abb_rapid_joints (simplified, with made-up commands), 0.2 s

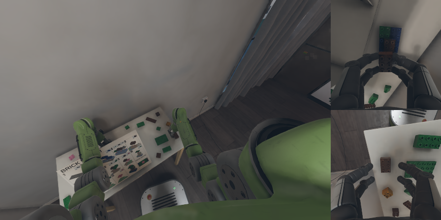R joints 3 -11 37 63 145 109 42, 462 -216 66, 0 0 -100, -18 98 0, 57, tips 19 -36 147, 18 36 147, -18 36 147, -18 -36 147. L joints 14 8 25 59 143 114 -13, 519 306 94, 0 -1 -100, 79 62 -1, 25, tips 18 19 146, 18 -21 146, -18 -20 146, -18 20 146. Torso joints 830. Base. Camera 104 -20 907, 57 -17 -81, -29 -96 0
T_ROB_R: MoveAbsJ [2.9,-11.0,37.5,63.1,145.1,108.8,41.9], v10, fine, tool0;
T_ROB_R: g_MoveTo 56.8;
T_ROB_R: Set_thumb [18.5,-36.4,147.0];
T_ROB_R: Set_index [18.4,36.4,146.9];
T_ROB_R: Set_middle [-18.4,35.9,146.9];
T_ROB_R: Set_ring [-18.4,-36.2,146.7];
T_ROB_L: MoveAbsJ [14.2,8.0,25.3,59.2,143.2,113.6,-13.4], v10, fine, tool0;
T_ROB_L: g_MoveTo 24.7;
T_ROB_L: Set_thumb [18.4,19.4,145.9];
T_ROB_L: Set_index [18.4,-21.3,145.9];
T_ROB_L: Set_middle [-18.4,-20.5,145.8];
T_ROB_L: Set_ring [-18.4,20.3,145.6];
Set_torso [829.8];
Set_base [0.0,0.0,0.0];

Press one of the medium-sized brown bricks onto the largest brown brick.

T_ROB_R: g_MoveTo 57.0;
T_ROB_R: Set_thumb [18.5,-36.4,147.1];
T_ROB_R: Set_index [18.4,36.5,146.5];
T_ROB_R: Set_middle [-18.4,35.4,147.0];
T_ROB_R: Set_ring [-18.4,-36.5,146.7];
T_ROB_L: MoveAbsJ [15.4,8.4,24.2,58.4,143.9,111.1,-16.1], v80, fine, tool0;
T_ROB_L: g_MoveTo 9.8;
T_ROB_L: Set_thumb [18.4,-9.7,131.0];
T_ROB_L: Set_index [18.4,19.1,123.1];
T_ROB_L: Set_middle [-18.4,20.1,122.6];
T_ROB_L: Set_ring [-18.4,-18.3,123.7];
Set_base [-0.2,-0.1,0.0];
